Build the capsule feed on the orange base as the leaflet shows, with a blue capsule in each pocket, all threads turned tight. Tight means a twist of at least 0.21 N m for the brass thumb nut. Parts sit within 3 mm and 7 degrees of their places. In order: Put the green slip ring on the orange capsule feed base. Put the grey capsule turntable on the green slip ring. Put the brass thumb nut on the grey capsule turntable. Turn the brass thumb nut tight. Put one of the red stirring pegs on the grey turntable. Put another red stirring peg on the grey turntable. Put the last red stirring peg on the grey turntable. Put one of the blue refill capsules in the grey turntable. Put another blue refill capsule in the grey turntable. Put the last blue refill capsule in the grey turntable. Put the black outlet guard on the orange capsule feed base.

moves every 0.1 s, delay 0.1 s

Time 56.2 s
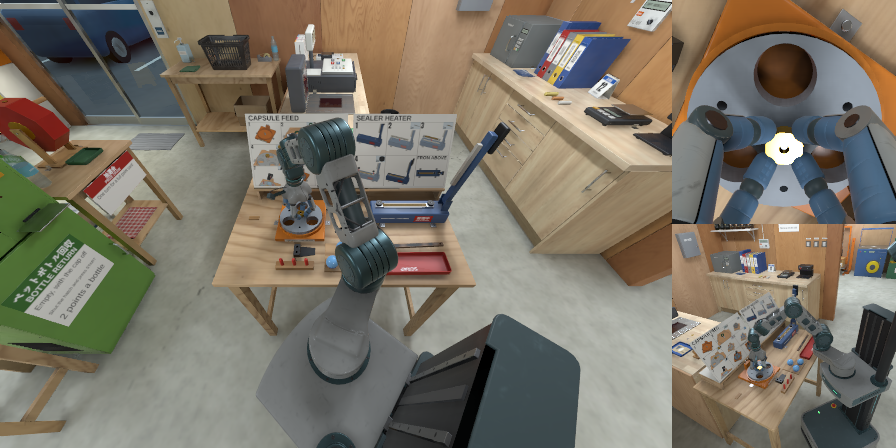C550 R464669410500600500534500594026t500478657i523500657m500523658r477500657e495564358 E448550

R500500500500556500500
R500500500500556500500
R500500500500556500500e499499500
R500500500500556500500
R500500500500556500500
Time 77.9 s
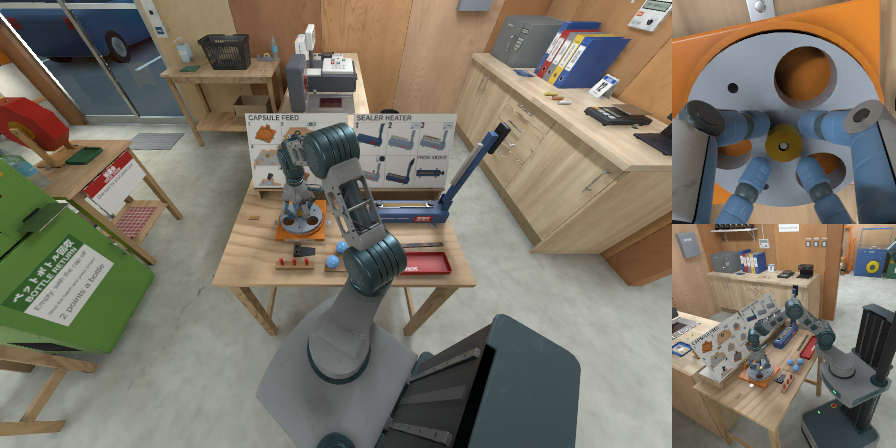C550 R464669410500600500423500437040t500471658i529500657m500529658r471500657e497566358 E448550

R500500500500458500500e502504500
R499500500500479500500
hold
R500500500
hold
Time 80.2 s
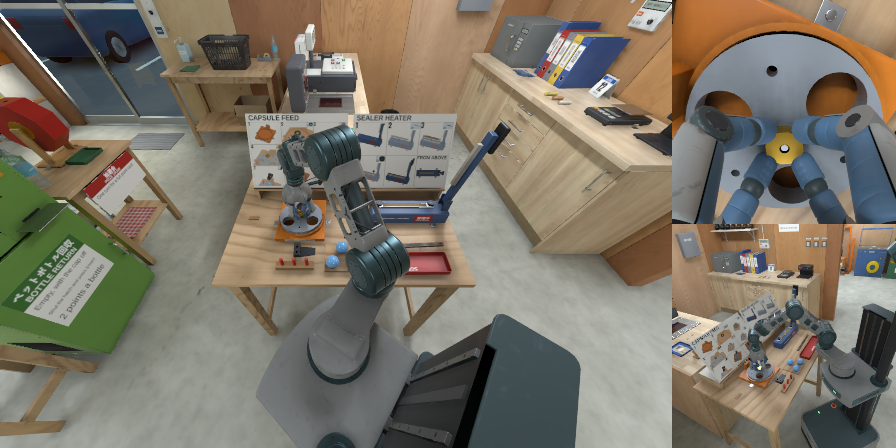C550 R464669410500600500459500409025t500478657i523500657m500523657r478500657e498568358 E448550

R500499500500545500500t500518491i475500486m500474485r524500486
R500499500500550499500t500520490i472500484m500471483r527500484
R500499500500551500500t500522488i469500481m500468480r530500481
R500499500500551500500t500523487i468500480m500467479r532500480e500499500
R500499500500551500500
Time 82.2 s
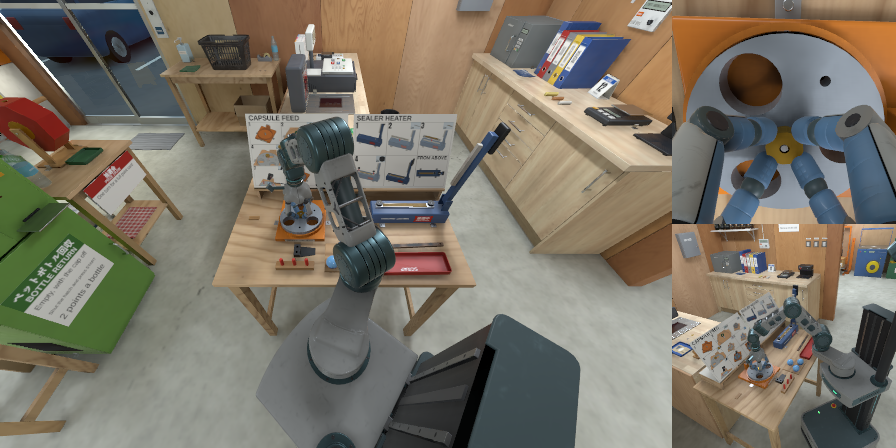C550 R464670410500600500574500567025t500479657i522500657m500522657r478500657e494564359 E448550

R500499500500533500500
R500499500500533500500
R500499500500534500500
R500499500500534500500e501500500
R500499500500534500500
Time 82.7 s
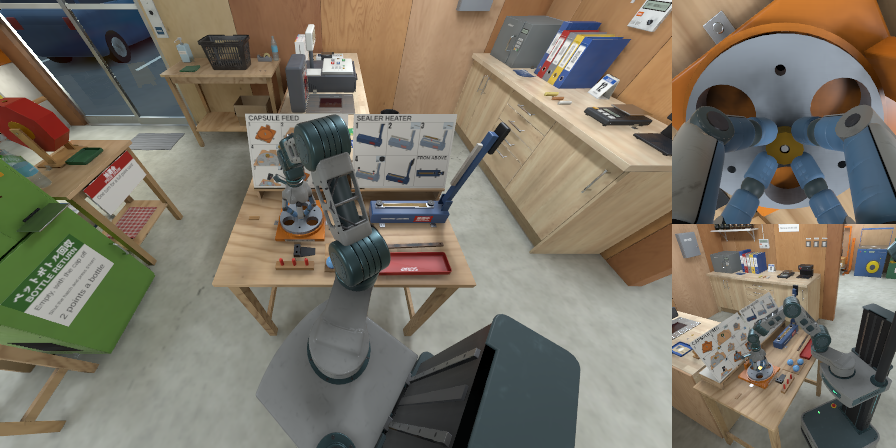C550 R464670410500600500599500513024t500479657i522500657m500522657r479500657e493562359 E448550

R501499500500534500500t500522489m501467479
R501499500500527500500
R501499500500514500500m501467479
Rm501467479r532500479
Rm501467479
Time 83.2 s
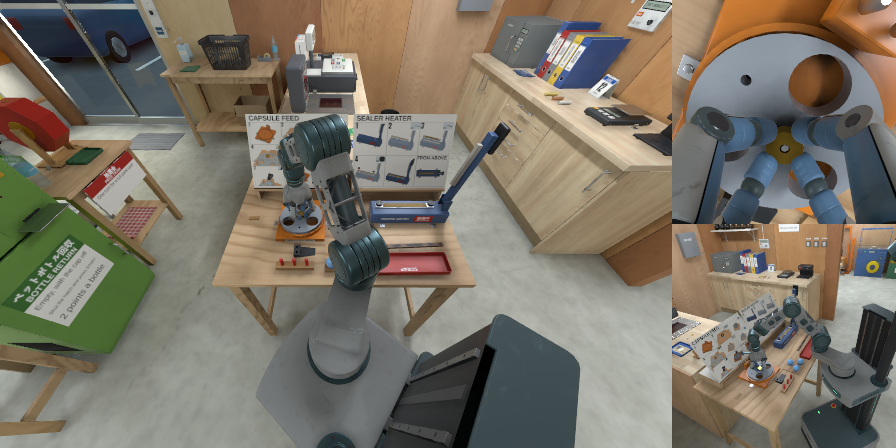C550 R464670410500600500596500473024t500479657i522500657m500522657r478500657e493562359 E448550

Rm501467479
Rt500511495i483500492m501482491r517500491
Rt500501500i499500500m500501500r500500501
Rt500498500i502500500m500502500r498500500
Rt500497500i503500500m500503500r497500500
R500500500
Rm500501499
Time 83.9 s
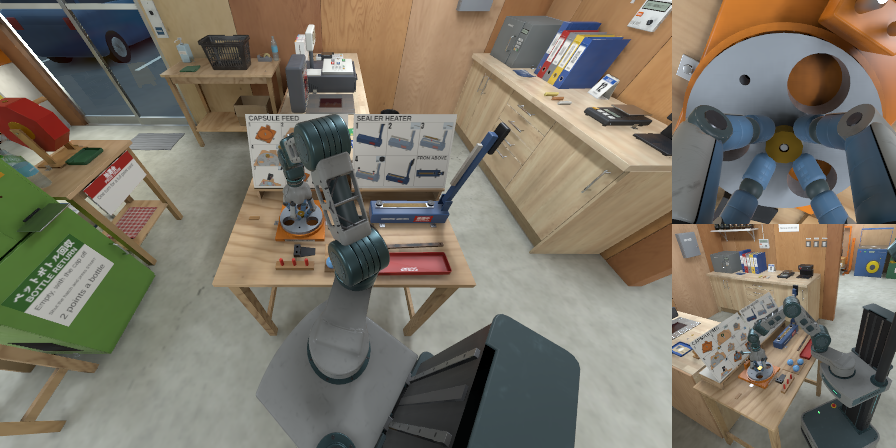C550 R464670410500600500596500472030t500476658i525500657m500525658r476500658e493562359 E448550

R499493499i499500500
R499482498
R498477491500495500500m500500501
R495481480500489500500t500499500i501500500m500500501
R493488472500484500500i501500500
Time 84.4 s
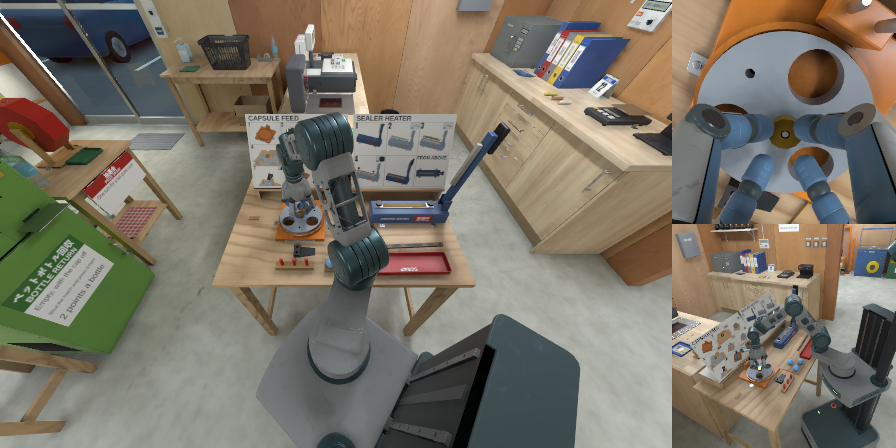C550 R464664408500600500597500474032t500475658i525500657m500526657r475500657e494560355 E448550

R493492470500482500500
R493495469500482500500
R493496469499483500500
R493497469499483499500
R493498469499482499500
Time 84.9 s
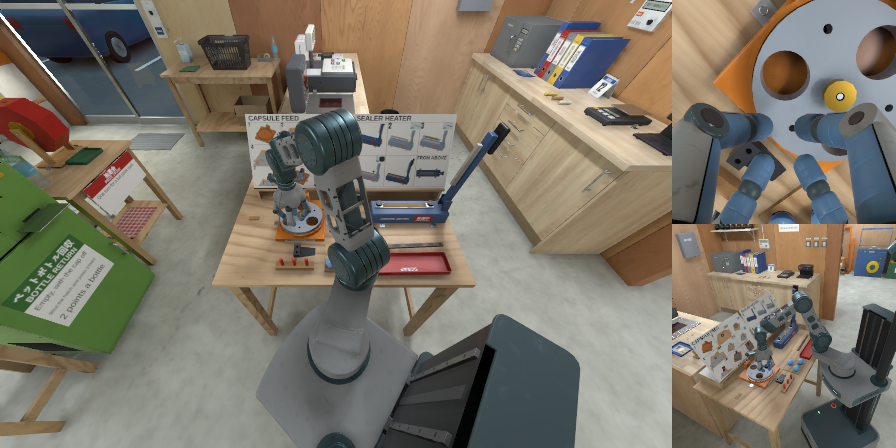C550 R460659393499600501600501505033t500474658i525500657m500526658r475500657e497554345 E448550

R492500469500482500500
R492500469500482500500
R492500469499482500500
R493501469499483500500
R493503469499483500500
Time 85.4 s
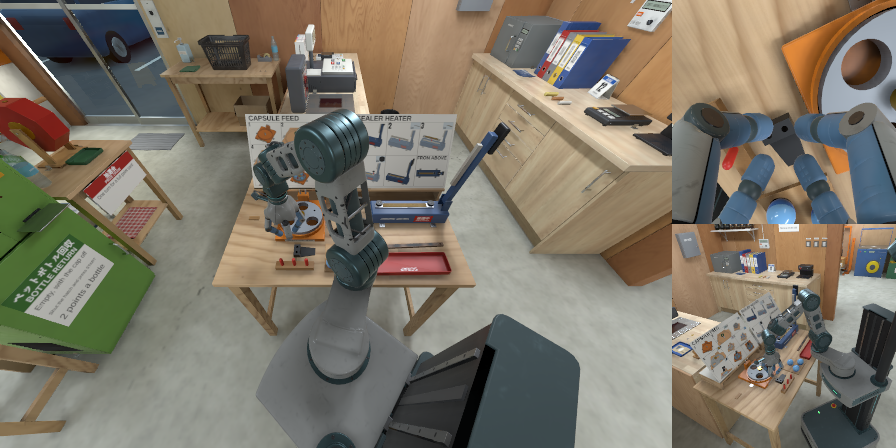C550 R456659376500600501593500537033t500474658i525500657m500526658r475500657e498551336 E448550

R493504469500482500500
R493505470500483500500
R493506471499484500500
R494510477499487500500e498502498
R497515486499492500500
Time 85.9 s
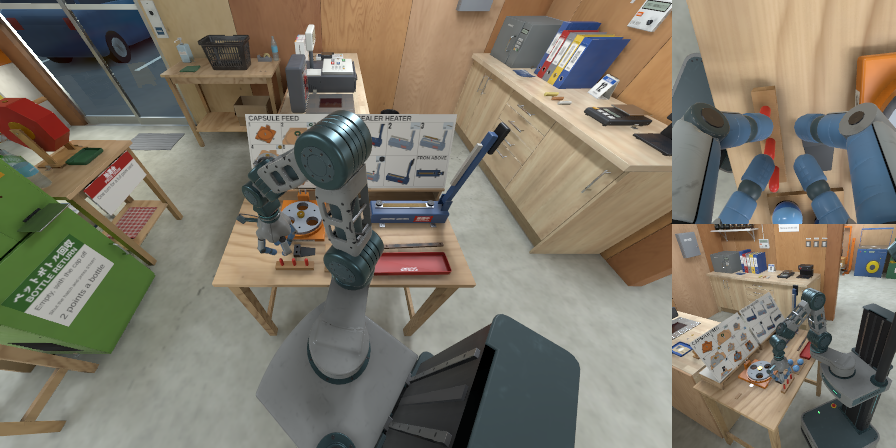C550 R452661360500600500577500564033t500474658i525500657m500526658r475500657e499550331 E448550

R500514493500496500500
hold
hold
hold
hold
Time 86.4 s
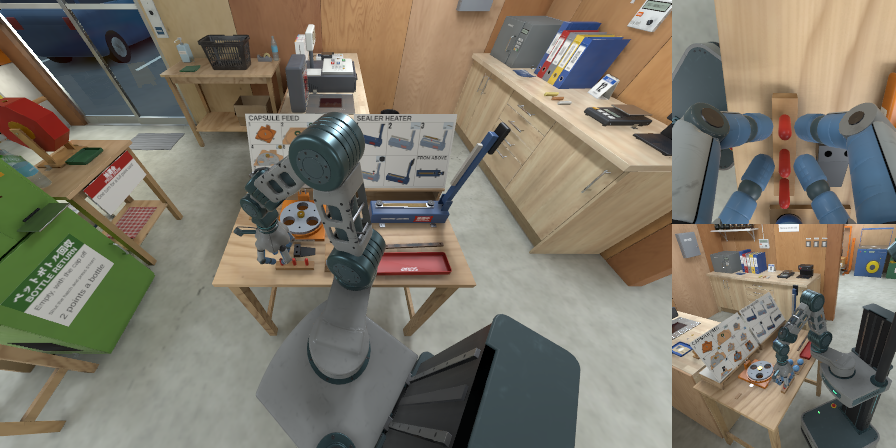C550 R451666356500600500571500570033t500474658i525500657m500526658r475500657e497551332 E448550

R499502501t500503499i498500499m500497499r503500499
R499505501t500506498i492500497m500491497r508500497
R499508501t500502499i498500499m500497499r503500499
R500511500t500505498i493500497m500493497r507500497
R501512500t500500501i501500501m500500501r499500501
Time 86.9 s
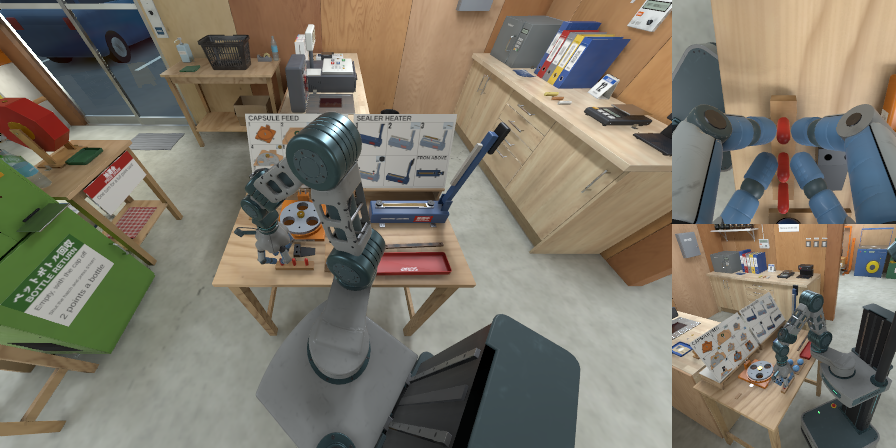C550 R451668356500600500571500570023t500478656i521500655m500520656r480500656e495551332 E448550

R501512500t500503499i496500499m500496498r504500499
R500509500t500497501i504500502m500505502r495500502
R500506500t500497501i503500502r496500502
Ri504500502
hold
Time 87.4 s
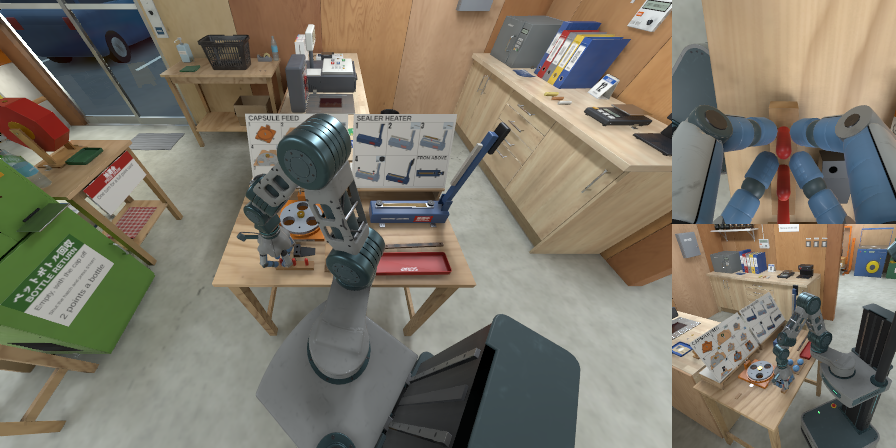C550 R451673356500600500571500570025t500478657i521500656m500521656r479500656e491552334 E448550

hold
R500500500t500504500i496500500m500496500r505500500
hold
Rt500505500i496500500m500496500r505500500
Rt500505500i496500500m500496500r505500500
Rt500505500i496500500m500496500r505500500
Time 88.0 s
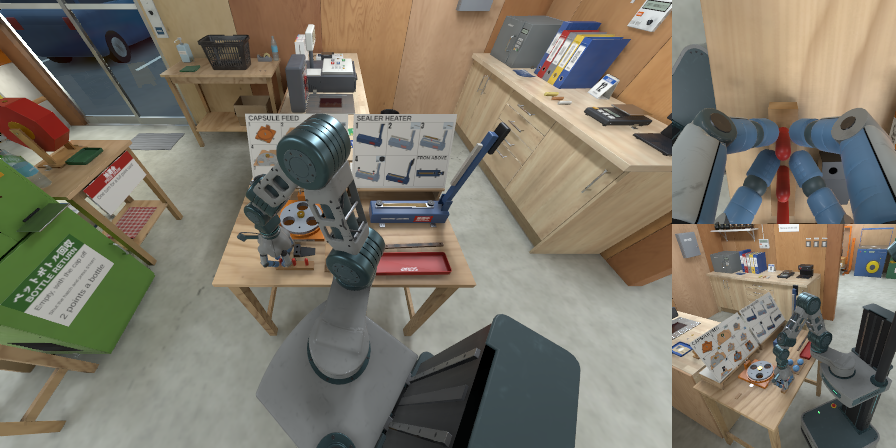C550 R451674356500600500571500570019t500481657i519500657m500519657r482500657e491552334 E448550

Rt500505500i496500500m500496500r505500500
Rt500505500i496500500m500496500r505500500
Rt500505500i496500500m500496500r505500500
Rt500501499i499500499m500499499r502500499
Rt500503497i495500497m500495497r506500496
Rt500506496i490500495m500490495r511500494
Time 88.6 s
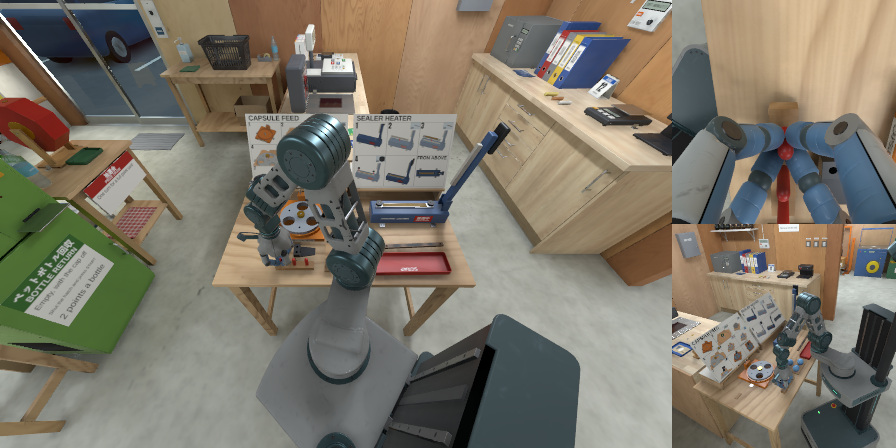C550 R451673356500600500571500570010t500487658i515500658m500515658r487500659e491552334 E448550

Rt500508496i488500494m500488494r513500493
hold
hold
R500494500
R500482500
R500473507500501500500
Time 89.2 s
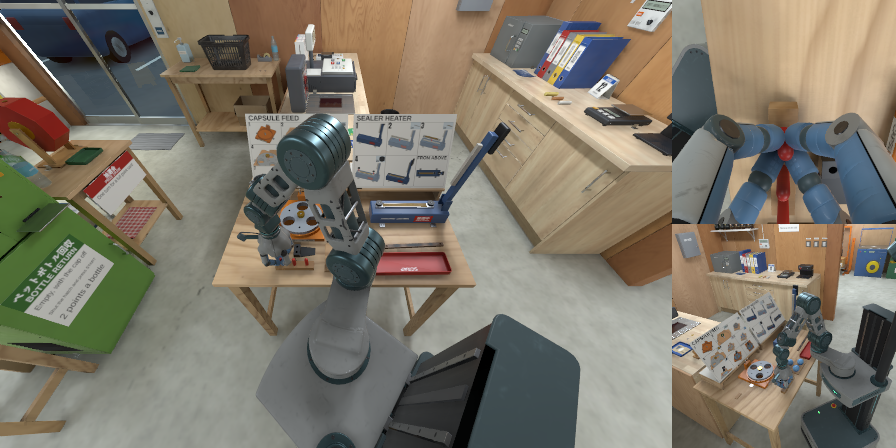C550 R451673356500600500571500570008t500487657i514500657m500514657r488500657e492552334 E448550

R500470520500503500500
R499474534499506500500
R499481544499507500500
R499487549500508499500
R499490550501508499500
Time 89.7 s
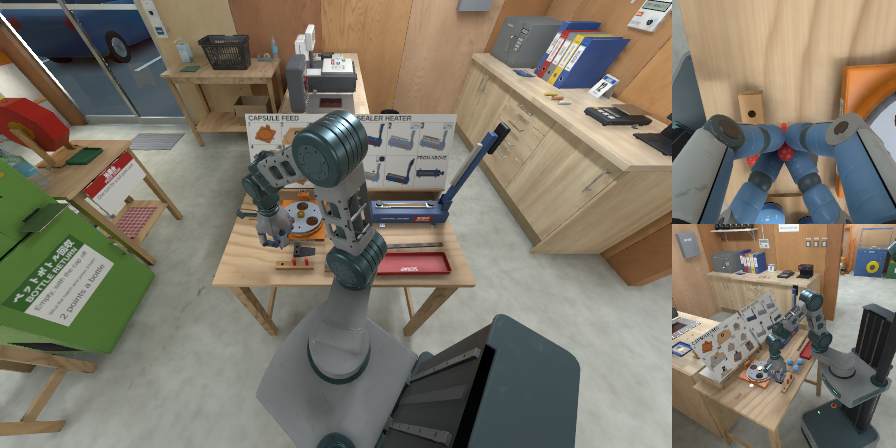C550 R451659369500600499576501565008t500487657i514500657m500514657r488500657e497551335 E448550

R499492550501508500500
R499493551500508500500
R499495552500509500500
R498498551501509500500
R499500549501508500500e490518529
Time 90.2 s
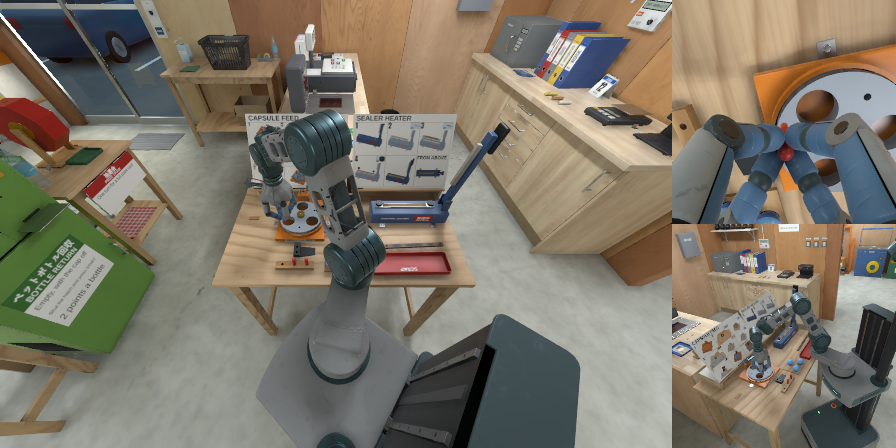C550 R451655396500600499585500552008t500487657i514500657m500514657r488500657e491556347 E448550

R499503547501507500500
R500508537501506500500
R499514522501504500500
R499513509
R500507502
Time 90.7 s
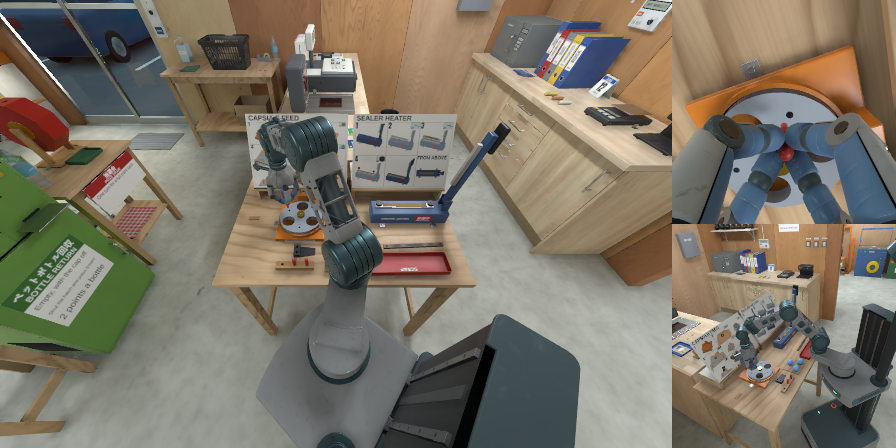C550 R451658417500600499591500542008t500487657i514500657m500514657r488500657e486565361 E448550

hold
R500500499501500501500
hold
hold
R499502500502500499500
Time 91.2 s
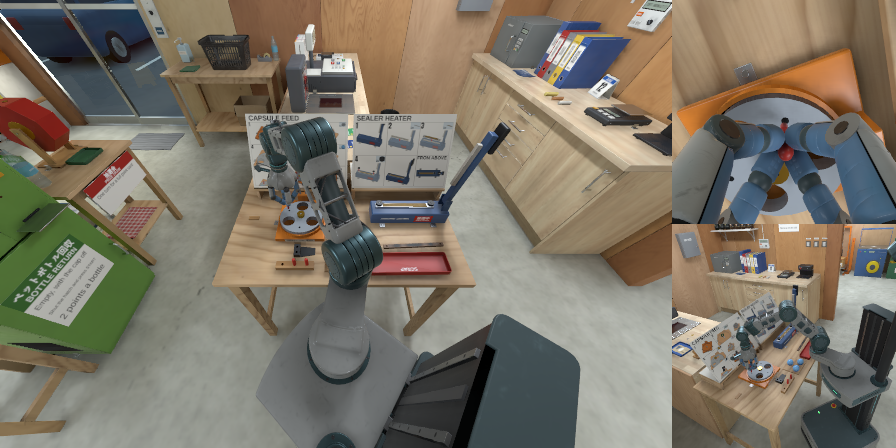C550 R451660417500600500591500541008t500487657i514500657m500514657r488500657e485565362 E448550

R499504500503500497500
R499507499
R500511499
R501513500
R500512500
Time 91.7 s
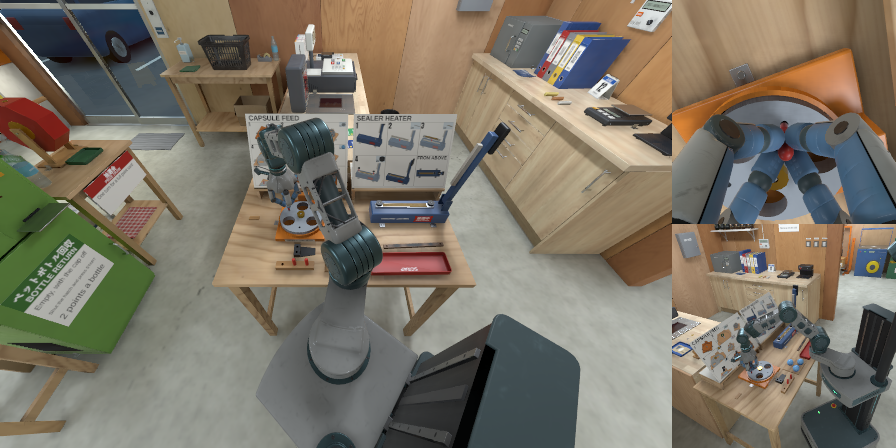C550 R450663417502600503591497541008t500487657i514500657m500514657r488500657e484566361 E448550

R499508500
R500505500
R500503500
hold
hold
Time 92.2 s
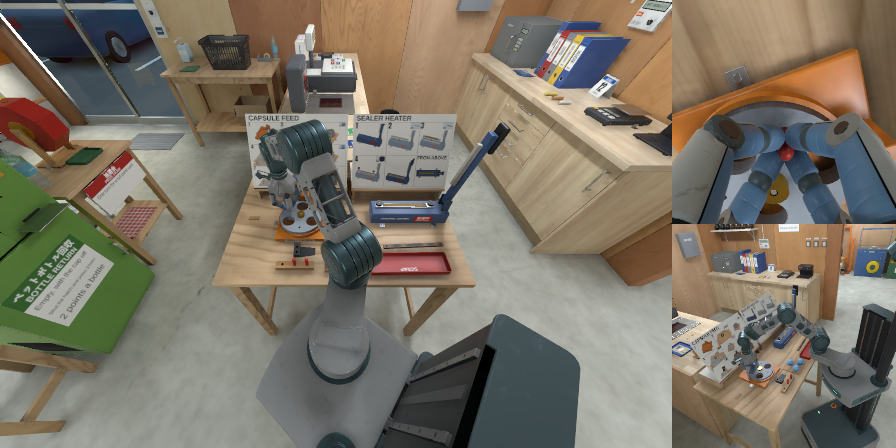C550 R450667417502600503591497541008t500487657i514500657m500514657r488500657e483567363 E448550

Rt500503498i494500497m500495497r506500497
R500500500t500499500i499500500m500499500r501500500
Rt500498500i502500500m500502500r498500500
Rt500496500i504500500m500504500r496500500
Rt500491500i509500500m500509500r490500500
Ri509500500m500509500r490500499
Ri505500500m500505500r493500499
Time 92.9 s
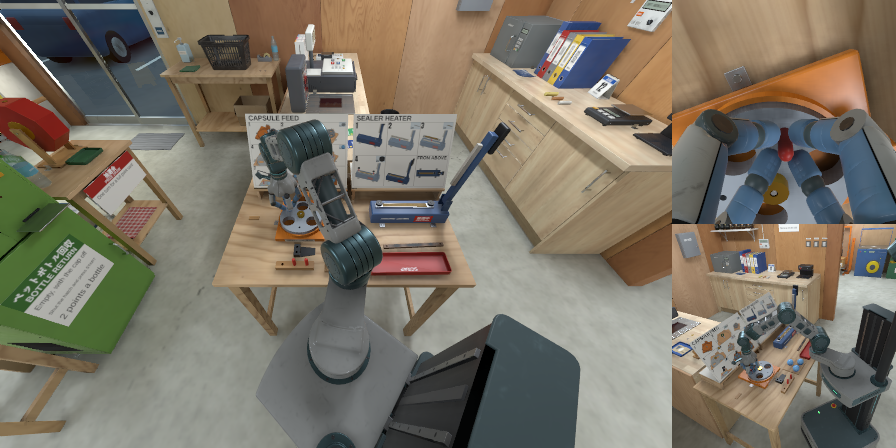C550 R450667417502600503591497541021t500480657i521500657m500520657r481500658e483567363 E448550

Rr497500500
R500493500
R500482500
R502474491500498500500
R505474477499496500500
